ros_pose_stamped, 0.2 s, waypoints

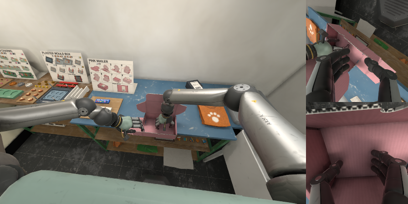R 507 -34 840, 1 1 -100, -1 100 1, 71, tips 0 -45 145, 23 42 146, 0 43 146, -23 43 146. L 404 135 964, 23 -50 -84, -35 76 -55, 36, tips 0 28 145, 23 -26 146, 0 -26 147, -23 -26 147. Base. Head 6 49. Camera 129 10 1540, 65 7 -75, 10 -99 0
right_pose: {position: {x: 0.5073, y: -0.0345, z: 0.8398}, orientation: {x: -0.003, y: 1.000, z: 0.003, w: 0.004}}
right_gripper: {position: 0.0707}
right_thumb: {thumb_x: 0.0000, thumb_y: -0.0450, thumb_z: 0.1449}
right_index: {index_x: 0.0230, index_y: 0.0424, index_z: 0.1458}
right_middle: {middle_x: 0.0000, middle_y: 0.0434, middle_z: 0.1460}
right_ring: {ring_x: -0.0230, ring_y: 0.0435, ring_z: 0.1462}
left_pose: {position: {x: 0.4037, y: 0.1349, z: 0.9641}, orientation: {x: -0.203, y: 0.936, z: -0.281, w: 0.059}}
left_gripper: {position: 0.0362}
left_thumb: {thumb_x: 0.0000, thumb_y: 0.0280, thumb_z: 0.1450}
left_index: {index_x: 0.0230, index_y: -0.0261, index_z: 0.1465}
left_middle: {middle_x: 0.0000, middle_y: -0.0259, middle_z: 0.1467}
left_ring: {ring_x: -0.0230, ring_y: -0.0263, ring_z: 0.1467}
base: {forward: 0.0000, left: 0.0000, turn_left: 0.000}
head: {pan: 0.104, tilt: 0.854}

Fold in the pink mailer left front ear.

right_pose: {position: {x: 0.5060, y: -0.0366, z: 0.8286}, orientation: {x: -0.005, y: 1.000, z: 0.006, w: 0.003}}
right_gripper: {position: 0.0698}
right_thumb: {thumb_x: 0.0000, thumb_y: -0.0442, thumb_z: 0.1453}
right_index: {index_x: 0.0230, index_y: 0.0443, index_z: 0.1462}
right_middle: {middle_x: 0.0000, middle_y: 0.0437, middle_z: 0.1463}
right_ring: {ring_x: -0.0230, ring_y: 0.0443, ring_z: 0.1466}
left_pose: {position: {x: 0.4034, y: 0.1342, z: 0.9525}, orientation: {x: -0.201, y: 0.937, z: -0.281, w: 0.059}}
left_gripper: {position: 0.0433}
left_thumb: {thumb_x: 0.0000, thumb_y: 0.0330, thumb_z: 0.1450}
left_index: {index_x: 0.0230, index_y: -0.0311, index_z: 0.1465}
left_middle: {middle_x: 0.0000, middle_y: -0.0309, middle_z: 0.1467}
left_ring: {ring_x: -0.0230, ring_y: -0.0313, ring_z: 0.1467}
base: {forward: -0.0001, left: -0.0001, turn_left: -0.001}
head: {pan: 0.107, tilt: 0.854}
